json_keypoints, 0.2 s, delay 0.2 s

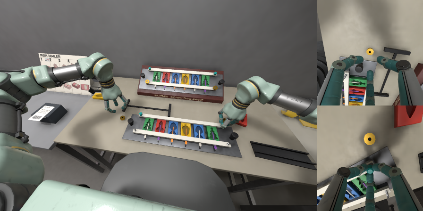R 478 -283 55, 0 0 -100, -87 -50 0, 14, tips 0 -15 146, 13 7 147, -13 7 146. L 455 299 110, 0 0 -100, 77 64 0, 38, tips 0 27 147, 23 -14 147, -23 -14 147. Base. Camera 105 13 540, 68 11 -73, 16 -99 0
{"right": {"points": [477.6, -282.6, 175.2, 492.3, -274.2, 55.2, 463.2, -290.9, 55.1], "thumb": [0.0, -14.8, 146.5], "index": [13.2, 7.1, 146.6], "middle": [-12.8, 7.3, 146.2]}, "left": {"points": [455.4, 299.0, 229.9, 477.6, 317.2, 109.9, 432.9, 280.2, 110.0], "thumb": [0.0, 26.9, 146.6], "index": [23.5, -13.5, 146.9], "middle": [-23.3, -13.6, 146.8]}, "base": [0.0, 0.0, 0.000]}

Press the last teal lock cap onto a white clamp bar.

{"right": {"points": [477.7, -283.0, 178.5, 486.6, -277.9, 58.5, 469.2, -287.9, 58.5], "thumb": [0.0, -12.6, 145.1], "index": [9.8, 5.2, 145.0], "middle": [-10.6, 5.9, 144.8]}, "left": {"points": [455.6, 297.7, 211.3, 477.9, 316.1, 91.2, 433.1, 279.0, 91.3], "thumb": [0.0, 27.0, 147.1], "index": [22.9, -13.3, 147.0], "middle": [-23.4, -13.7, 146.7]}, "base": [0.0, -0.1, -0.001]}
